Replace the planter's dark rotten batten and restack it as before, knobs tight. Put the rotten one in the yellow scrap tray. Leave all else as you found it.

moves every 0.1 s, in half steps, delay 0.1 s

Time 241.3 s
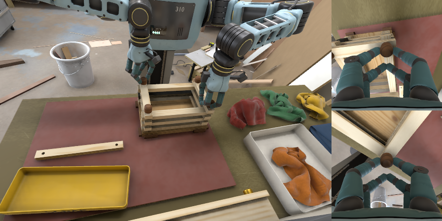C550 R487597376500600500439500421020t519482630i519518631m481506627r481495627e411533376 L548598349500600500516500401020t518517630i519481631m481494627r481505627e608537397

R495500480500364500500e496520495 L512498485498364501500
R499498479500364500500e502514493 L514498487500364500500
R504498482499364498500 L516498492500364500500
R509498482499364498500 L518498496500364500500
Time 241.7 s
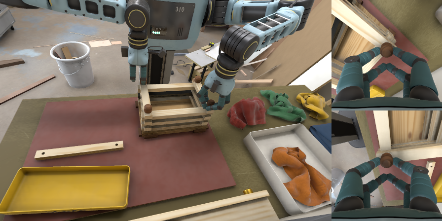C550 R486597372500600500518501402020t519482631i519518631m481506627r481495627e410536376 L551598346500600500584500445020t518518631i519482631m481494627r481505627e608535397

R514500485500364500500 L519498500500364500500
R515500489500372500500e518506485 L518498504498370501500
R513498494500410500500e513502489 L514498504498408501500
hold
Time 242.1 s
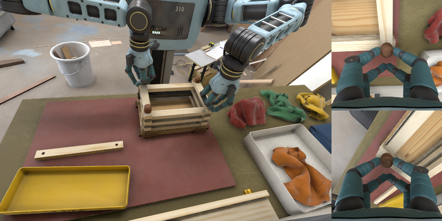C550 R488597369500600500584500446020t519482631i519518631m481506627r481495627e412539373 L554598346500600500597500524020t518518631i519482631m481494627r481505627e609533399

L501498502500486500500
Rt499515494i501475488
hold
Rt500512496i501481492m500490495r500509495 Lt500487496i500519493m500509496r500491496
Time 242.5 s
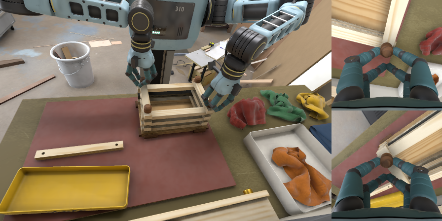C550 R489597369500600501593500464020t519482631i519518631m481506627r481495627e413539373 L555597346500600500590500544020t518518631i519482631m481494627r481505627e609532399

Rt500504499i500493498m500497499r500503499 Lt500496499i500507498m500503499r500497499
Rt501499500i500501500m500501500r500499500 Lt500501500i500499500m500499500r500501500
Rt500497500i500504500m500503500r500497500 L500500500500502500500t500503500i500497500m500497500r500503500
R499500503500506500500t500496500i500505500m500505500r500495500 L498500501500508500500t500505500i500495500m500495500r500505500
R495500504500532500500t500494500i500507500m500512502r500487502 L496500499500532500500t500506500i500493500m500488502r500512502
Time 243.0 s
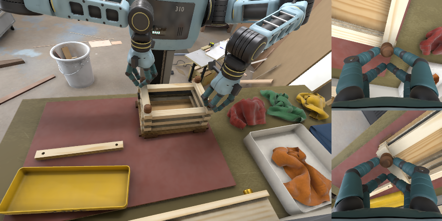C550 R489597369500600500593500463025t519479631i519520631m481508628r481492627e413539373 L555597346500600500590500543025t518521631i519479631m481492627r481508627e609532399

R492500507498562501500i500504500m500513503r500486503 L491500499500560500500i500496500m500487503r500514503
R487500511498594501500t500499500i500502500m500512503r500488503 L485498501500592500500t500501500i500499500m500488503r500512503e490506489
R484500516500614500500m500508502r500492502 L480498503500614500500m500492502r500508502e490508489
R486498520500626500500e488488515 L479498505500626500500r500505501e492510488
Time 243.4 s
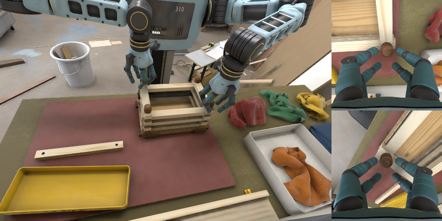C550 R487597370500600500571500430034t519474631i519525631m481521630r481479630e412538374 L553597345500600500600500504034t518525631i519475631m481479630r481521630e608533398

R491498522500630500500r500497501e491484511 L480500509500630500500m500497501e494514489
R498498524500632500500m500502500e496482508 L483500512500632500500e497512492
R502500525500632500500e499484504 L484500516500632500500
R506500523500632500500e505482503 L487500519500632500500
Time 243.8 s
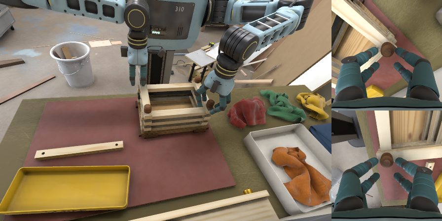C550 R486597373500600500500500400033t519475631i519525631m481524631r481476631e410536376 L549598347500600500573500431033t518525631i519475631m481476631r481524631e607535397

R508500523500632500500e511482501 L491498522500632500500
R511498521500632500500e515476499 L496498525500632500500
R517498518500632500500 L500498525500632500500
R519498513500632500500 L506500523500632500500
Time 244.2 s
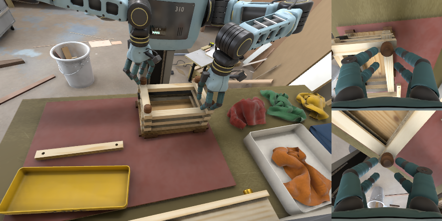C550 R487597377500600500427500431033t519475631i519525631m481525631r481476631e411532376 L548597350500600500500500400033t518525631i519476631m481476631r481524631e608537397

R520500510500632500500 L508500523500632500500
R521500506500632500500e526474495 L513500519500632500500
R522498501500632500500e529470499 L515498518500632500500
R522498497500632500500e527468499 L519500513500632500500
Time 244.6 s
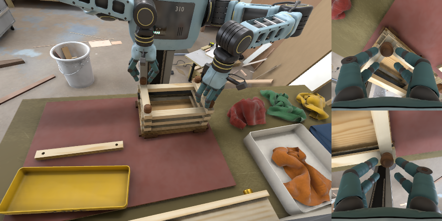C550 R491597378500600500400500505033t519475631i519525631m481525631r481476631e415528375 L549597354500600500428500431033t518525631i519476631m481476631r481524631e611540398

R519498494500626500500e523474501 L520500510500624500500
R511500494500588500500 L515500506500586500500
L506500504500544500500
L501498502
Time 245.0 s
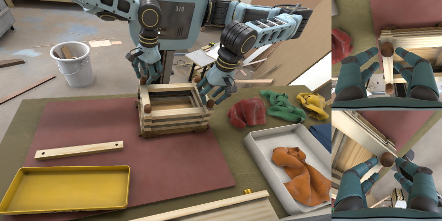C550 R494597377500600500425500566033t519475631i519525631m481525631r481476631e420523375 L553598355500600500400500490033t518525631i519476631m481476631r481524631e614542400

R499498503498502501500
hold
hold
R501500502500500500500
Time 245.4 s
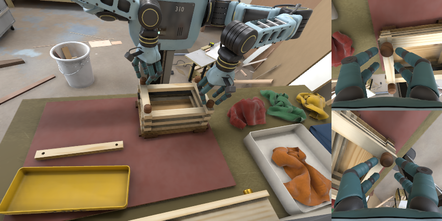C550 R494597377500600500427500568033t519475631i519525631m481525631r481476631e420523376 L553597355500600500400500493033t518525631i519476631m481476631r481524631e614542400

Rt499506500i500494500m500494500r500505500 Lt500494500i500506500m500505500r500495500
Rt499510500i500489500m500489500 Lt500490500i500510500r500490500
Rt500505500i500493500m500490500r500505500 Lt500495500i500505500m500505500r500493500
Rt500502500i500498500m500495500r500505500 Lt501500500i500505500m500505500
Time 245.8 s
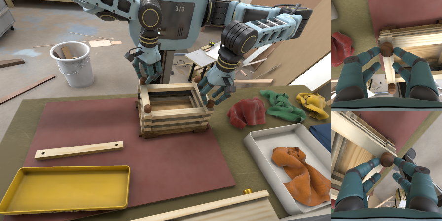C550 R494597377500600500427500568023t518481631i519520631m481519631r481479631e420523375 L553597355500600500400500493023t518519632i519480631m481479631r481519631e614542400

Rt500499499i500500499m500497500r500505500 Lt500501499i500500499m500505500r500497500
Rt500504499i500494498m500497499r500504499 Lt500496499i500505498m500504499r500497499
Rt500510497i500484495m500488495r500512495 Lt500488496i500514495m500512495r500488495
Rt500516494i500476490m500480490r500519491 Lt500483494i500522491m500519491r500481491
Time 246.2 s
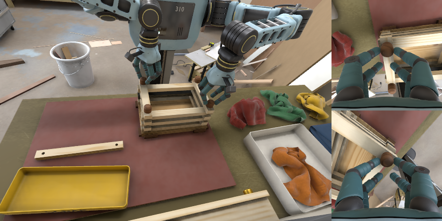C550 R494597377500600500427500568023t519481631i519520631m481514631r481484631e420523375 L553598355500600500400500493023t518520631i519481631m481484631r481515630e614542400

R499498503500496500500t500517493i500474488m500479489r500520490 L499498503500496500500t500482493i500525489m500520490r500480490
R496498506500472500500t500517493i500474488m500486492r500514493 L494498502500472500500i500525489m500513493r500486493
R492500507500442500500m500488494r500512494 L489498499500442500500i500525489
R486500509500408500500t500516494 L484498497500410500500r500489495e487484492
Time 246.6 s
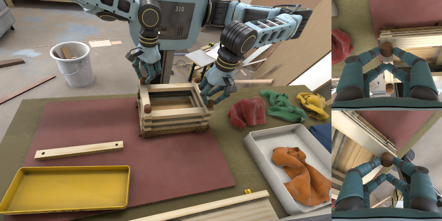C550 R494597377500600500421500561020t519483630i519519631m481504626r481493627e420523375 L552598355500600500401500484020t518518631i519482631m481494627r481505626e614542400

R482498508500388500500 L483498493500388500500
R479498505500376500500e475524502 L484498491500376500500
R479498501500372500500e474524505 L485498486500372500500
R480500496500370500500e474524505 L489498485500370500500
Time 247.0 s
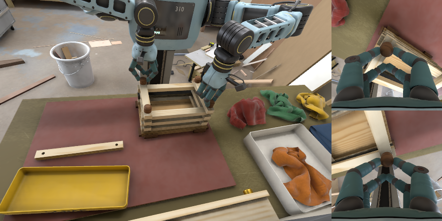C550 R490597378500600500400500498020t518483630i519519631m481504627r481493627e416527375 L549597353500600500433500426020t518518631i519482631m481494627r481505627e612540399

R481500494500370500500e476526504 L492498484500370500500
R482500491500372500500e480526503 L498498482500370500500
R485500488500372500500e482524502 L502500480500372500500
R490498484500372500500e487522500 L504500482500372500500
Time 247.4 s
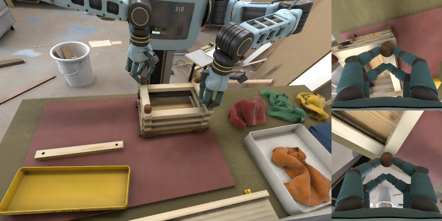C550 R487597377500600500431500427020t518483630i519519631m481504627r481493627e412532376 L548597350500600501506501400020t518518631i519482631m481494627r481505627e609538397

R494498481500370500500e491518499 L509498484497372499500
R498500482500370500500 L514498487497370499500
R502500480500370500500 L515498489500372500500
R506500481500372500500 L518498492501372502500
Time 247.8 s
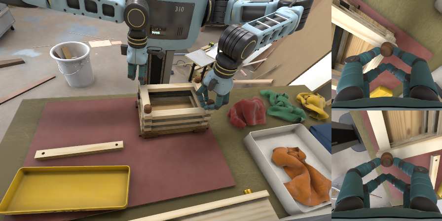C550 R485597373500600500503500400020t518483630i519519631m481504627r481493627e410535376 L550597347500600500575500434020t518518631i519482631m481494627r481505627e607535397

R511498484498372501500e509508489 L520498495500372500500
R514498487498372501500e514506487 L522500501500370500500
R518500490500378500500e516508484 L521498506500378500500
R513500496500414500500e513504489 L515498506500414500500
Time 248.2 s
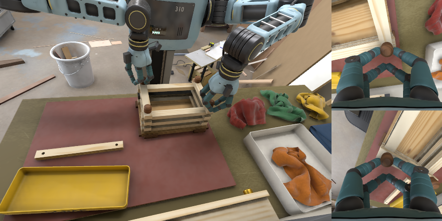C550 R487597370500600500573500432020t518483630i519519631m481504627r481493627e411538375 L553597345500600500600500507020t518518631i519482631m481494627r481505627e608534398

R508500499e506502494
hold
R501500504500498500500
hold
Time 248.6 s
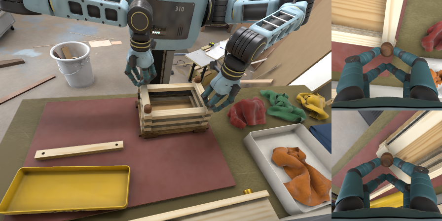C550 R488597369500600500589500455020t518483631i519518631m481504627r481493627e412538373 L554597346500600500594500534020t518518631i519482631m481494627r481505627e609532399

hold
R501498504
R501496504 L499496504
R501492504 L499492504
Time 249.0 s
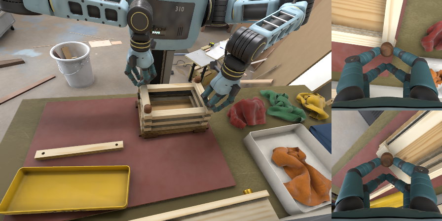C550 R488597369500600500589500455020t518483631i519518631m481504627r481493627e412538373 L554597346500600500594500534020t518518631i519482631m481494627r481505627e609532399

R501490504 L499490503
R501488504 L501488502
hold
hold
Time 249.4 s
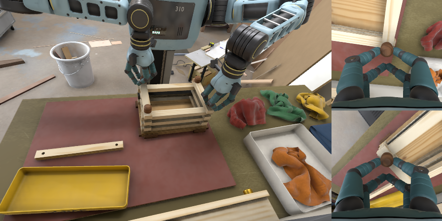C550 R488596369500600500589500455020t518483631i519518631m481504627r481493627e412538373 L554596346500600500594500534020t518518631i519482631m481494627r481505627e609532399

hold
hold
R493486498500512500500 L503488495500510500500
R482474491500530500500 L507478483500526500500
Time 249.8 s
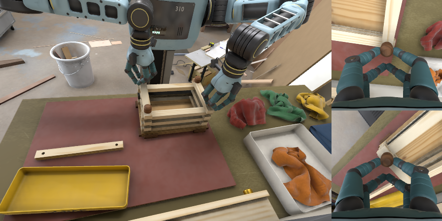C550 R488595369500600500589500455020t518483631i519518631m481504627r481493627e412538373 L554595346500600500594500534020t518518631i519482631m481494627r481505627e609532399

R461468477499560498500 L514476459500554500500
R440472467500586500500 L520486440498578501500
R425482458500608500500e446506548 L524514427498596501500
R419492454501620502500 L525544424498600501500
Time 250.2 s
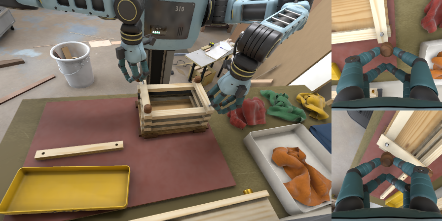C550 R481590365500600500565500424020t518483631i519518631m481504627r481493627e407538378 L557592338500600500600500500020t518518631i519482631m481494627r481505627e607533397

R416498452498626501500 L522570435499586498500
R416500452498628501500 L518582454497564499500
R414502453499628503500 L511588475497536499500
R414504453501628502500 L506588492
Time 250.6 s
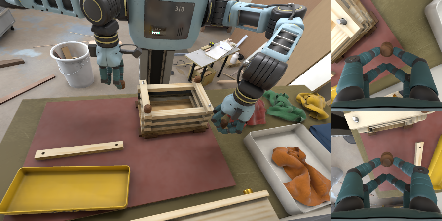C550 R466590356501600500494500400020t518483631i519518631m481504627r481493627e397541387 L561604327500600501588501453020t518518631i519482631m481494627r481505627e602541391

R417520454501626502500 L502590499
R416540452499626503500e475522534 L503588501
R416564452499628503500 L501584502e490532491
R416580450499628503500 L501576502
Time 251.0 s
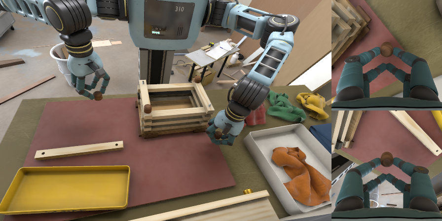C550 R451595347501600501425501433020t518483631i519518631m481504627r481493627e392546394 L561620326500600500586500449020t518518631i519482631m481494627r481505627e601548389

R416590452499628503500 L501560504
R416594452499626503500 L501540504
R416594452499626503500 L501520504
R419592455499620503500
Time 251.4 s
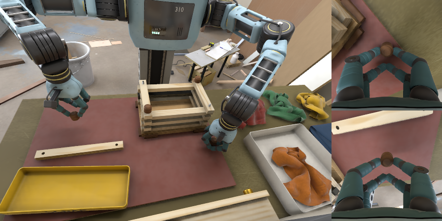C550 R436610338501600501400501506020t518483631i519518631m481504627r481493627e389551398 L561630326500600500586500450020t518518631i519482631m481494627r481505627e600552388

R430590462497604503500
R445584470496582501500e507508489 L503500501
R468566481496550501500e508504485
R487544492498524501500
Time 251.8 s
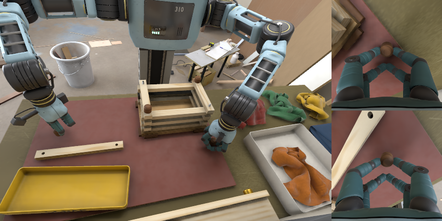C550 R424626331501600501422500562020t518483631i519518631m481504627r481493627e389554398 L561631326500600500586500450020t518518631i519482631m481494627r481505627e600553388

R497522499499508503500
hold
R501500502498500501500 L501500502500502500500
hold
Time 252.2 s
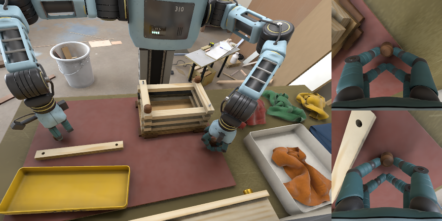C550 R423630330500600500426500567020t518483631i519518631m481504627r481493627e389554396 L561631326500600500586500450020t518518631i519482631m481494627r481505627e600553388

hold
R503500501
hold
Rt500508497i499486495m500494497r500506497 Lt500492497i500513495m500506497r500494497
Rt500499500i500499500m500501500r500501500 Lt500499500i500501500m500499500r500499500
Rt500498500i500502500m500502500r500498500 Lt500502500i500498500m500498500r500502500
R501498502t500496500i500504500m500504500r500496500 Lt500504500i500496500m500496500r500504500
Rt500490500i500510500m500515502r500486502 Lt500510500i500490500m500487502r500516502
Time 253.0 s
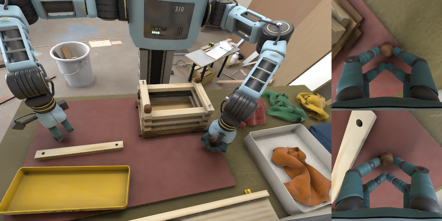C550 R423631330500600500426500567023t518481631i519520631m481506627r481492628e389554396 L561631326500600500586500449023t518519631i519480631m481492627r481506627e600553388

Rt500488500i500512500m500519503r500484503 Lt500512500i500488500m500484503r500519503
Rt500493500i500507500m500518503r500485503 Lt500507500i500493500m500484503r500518503
Ri500502500m500512502r500489502 Lt500502500i500498500m500489502
Rm500507501 Lr500507501
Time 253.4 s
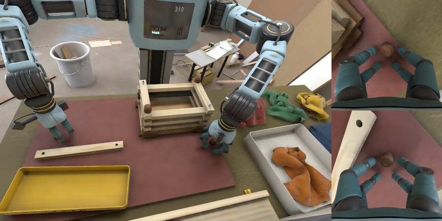C550 R423631330500600500426500567044t518470631i519530631m481522630r481478630e389554396 L561631326500600500586500449043t518530631i519470631m481478630r481522630e600553388

Lm500496501
Rr500498500
hold
R503490501 L501490504
R503476501 L503478503
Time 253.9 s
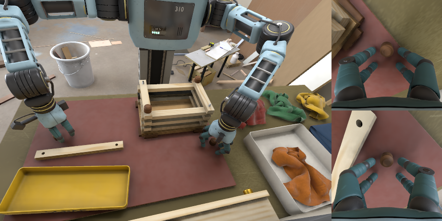C550 R423631330500600500426500567043t518470631i519529631m481528631r481472631e389554396 L561631326500600500586500449042t518529631i519471631m481472631r481528631e600553388

R514454504500510500500 L503454501
R531430504500528500500 L501432502
R563410506500556500500 L499412504500504500500
R596400508500586500500 L501402508500512500500
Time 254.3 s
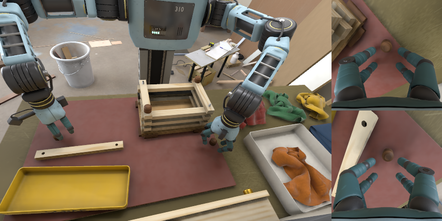C550 R424624330500600500430500572043t518470631i519529631m481528631r481471631e389554397 L561624326500600500586500449042t518529631i519471631m481471631r481528631e601550389

R621398510500610500500e536458445 L501400515500532500500
R636398509502624499500e548450435 L498400524500560500500
R642398509502630499500e562440428 L493400534500588500500
R643402511502630499500e571438429 L491402543502610499500
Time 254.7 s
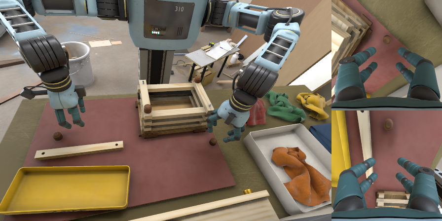C550 R443606331500600499483501599043t518470631i519529631m481528631r481471631e394547390 L560607328500600499576500435042t518529631i519471631m481471631r481528631e603542391

R643418511500630500500 L491416547502622499500
R645442510499632498500 L491440549502628499500
R645468510499632498500 L489466550500630500500
R645486510501630497500e603460444 L491484549500630500500
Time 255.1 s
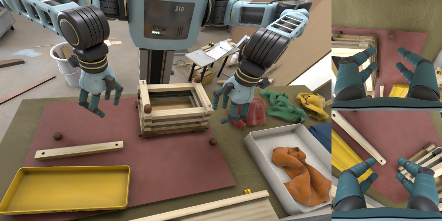C550 R468591333499600500559501581043t518470631i519529631m481528631r481471631e407537378 L559592335500600499515499401042t518529631i519471631m481471631r481529631e607537395

R632496508501620497500e601464455 L491494547502630499500
R611498509499602498500 L489498548502630499500
R580502507499574498500 L489500548502628499500e517506513
R546508505499542496500 L488500551500628500500e517506513
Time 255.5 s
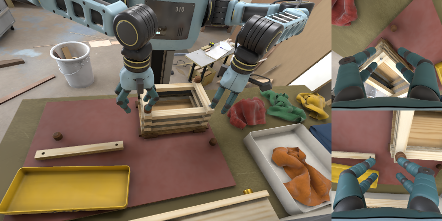C550 R492590334499600500598501520043t518470631i519529631m481528631r481471631e424530370 L557590343500600499439500421042t518529631i519471631m481471631r481529631e611538398

R520512502499520496500 L488498551500628500500e517506513
L487498549502630499500e514510510
L489500548502630499500e514512510
L489500548502630499500e511512509
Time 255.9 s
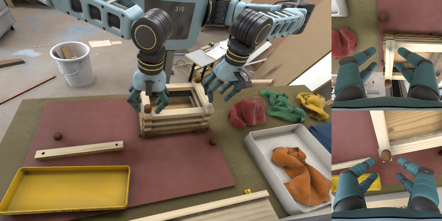C550 R498591334500600500600500500043t518470631i519529631m481528631r481471631e429529368 L555590352500600499401500487042t518529631i519471631m481471631r481529631e614539401

L489500548500628500500e511512509
L489500548500628500500e511510509
L489500548502630499500
L489498548502630499500
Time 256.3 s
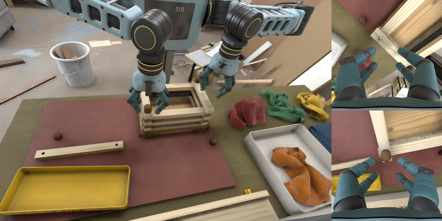C550 R498591334500600500600500500043t518470631i519529631m481528631r481471631e429529368 L553590360500600499422501562042t518529631i519471631m481471631r481529631e617541403

L489498548502630499500
L489500548502628499500
L489500548502628499500e509506508
L489500548502628499500
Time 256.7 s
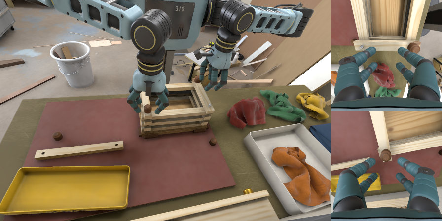C550 R498591334500600500600500500043t518470631i519529631m481528631r481471631e429529368 L551590369500600499490501599042t518529631i519471631m481471631r481529631e618543404

L489498548500626500500
L490500546502620499500
L492502539502602499500
L493508528502576499500
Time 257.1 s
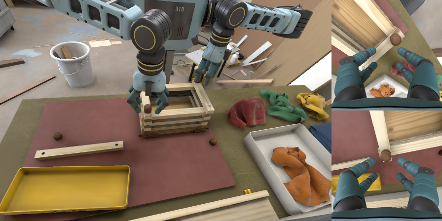C550 R498591334500600500600500500043t518470631i519529631m481528631r481471631e429529368 L549590377500600499562501578042t518529631i519471631m481471631r481529631e620545406

L496510518500546500500
hold
hold
L499500503
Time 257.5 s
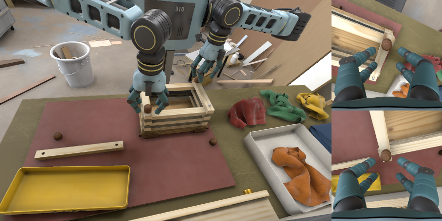C550 R498591334500600500600500500043t518470631i519529631m481528631r481471631e429529368 L549591380500600499586500551042t518529631i519471631m481471631r481529631e620547406

hold
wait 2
R497500503500510500500t500505500i500496499m500497500r500504500 L498502501500516500500t500496500i500504500m500504500r500496500e500496500
R495502504500520500500 L496508501500528500500i500507499m500507499r500494500
R495504504500528500500t500500501i500498499m500499500r500501500 L496518501500526500500t500496500i500504500m500503500r500497501
